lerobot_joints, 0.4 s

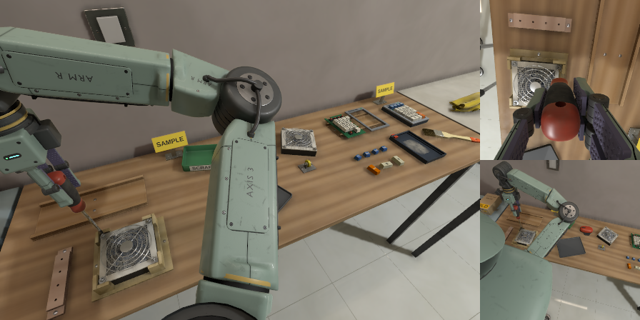R joints 31 108 -67 109 -64 105 -12, 591 195 209, 0 0 -100, 99 13 0, 31. Torso joints 605. Base. Head -20 44. Camera 233 -28 539, 68 -25 -69, -34 -94 0
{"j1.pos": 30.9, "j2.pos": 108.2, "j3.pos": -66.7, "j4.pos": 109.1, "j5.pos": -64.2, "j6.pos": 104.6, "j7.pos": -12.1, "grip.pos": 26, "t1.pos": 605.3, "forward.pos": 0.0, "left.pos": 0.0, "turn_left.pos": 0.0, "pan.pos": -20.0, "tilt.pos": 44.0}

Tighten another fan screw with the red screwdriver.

{"j1.pos": 30.7, "j2.pos": 107.5, "j3.pos": -66.1, "j4.pos": 109.9, "j5.pos": -64.2, "j6.pos": 105.0, "j7.pos": -66.1, "grip.pos": 18, "t1.pos": 605.3, "forward.pos": -0.2, "left.pos": 0.1, "turn_left.pos": 0.0, "pan.pos": -20.0, "tilt.pos": 44.0}
